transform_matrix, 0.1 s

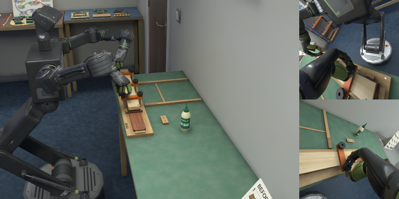R 403 -163 101, -1 0 -100, 76 -66 0, 22, tips 10 28 123, 24 66 125, 5 63 123, -10 40 58, -21 41 53. L 408 158 99, 1 -1 -100, 69 73 0, 23, tips 20 -27 124, 23 -66 126, 6 -64 125, -10 -40 59, -21 -40 53. Base. Camera 235 -1685 916, 17 86 -48, 98 -20 0
right matrix: 0.655 0.756 -0.008 0.403 0.756 -0.655 -0.002 -0.163 -0.006 -0.005 -1.000 0.101; gripper: 0.022; thumb: 0.010 0.028 0.123; index: 0.024 0.066 0.125; middle: 0.005 0.063 0.123; ring: -0.010 0.040 0.058; little: -0.021 0.041 0.053
left matrix: -0.728 0.685 0.006 0.408 0.685 0.728 -0.008 0.158 -0.010 -0.001 -1.000 0.099; gripper: 0.023; thumb: 0.020 -0.027 0.124; index: 0.023 -0.066 0.126; middle: 0.006 -0.064 0.125; ring: -0.010 -0.040 0.059; little: -0.021 -0.040 0.053
base: 0.000 0.000 0.000

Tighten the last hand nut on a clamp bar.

right matrix: 0.771 0.637 -0.006 0.404 0.637 -0.771 -0.009 -0.163 -0.011 0.003 -1.000 0.102; gripper: 0.006; thumb: 0.019 0.053 0.114; index: 0.022 0.054 0.121; middle: 0.005 0.057 0.121; ring: -0.010 0.041 0.057; little: -0.021 0.042 0.051
left matrix: -0.598 0.801 0.004 0.408 0.801 0.598 -0.009 0.159 -0.010 -0.002 -1.000 0.099; gripper: 0.008; thumb: 0.016 -0.055 0.113; index: 0.021 -0.051 0.121; middle: 0.006 -0.051 0.120; ring: -0.010 -0.040 0.058; little: -0.021 -0.041 0.052
